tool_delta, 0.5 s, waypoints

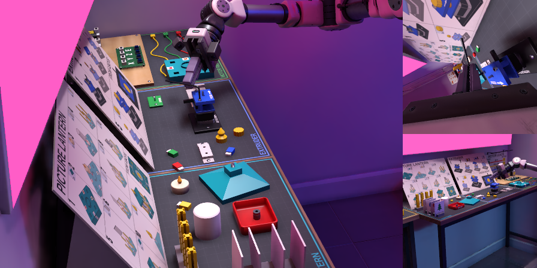R -72 648 1440, -33 45 -83, 23 89 39, 3. Camera 763, -3 48 88, 100 7 0

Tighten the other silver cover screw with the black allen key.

R494508492502537519497
